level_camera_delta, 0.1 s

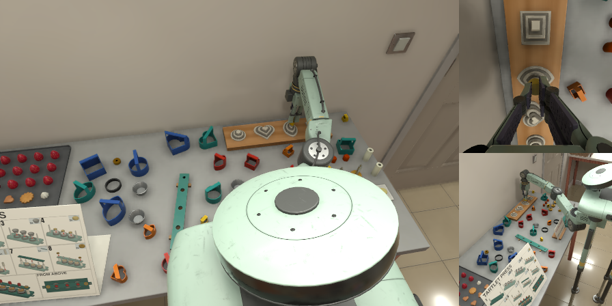R 276 874 949, 0 100 0, 16 0 -99, 12. Base. Camera 969, 1 76 65, 100 -1 0

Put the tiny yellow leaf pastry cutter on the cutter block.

R500510500500500500498 B500500500
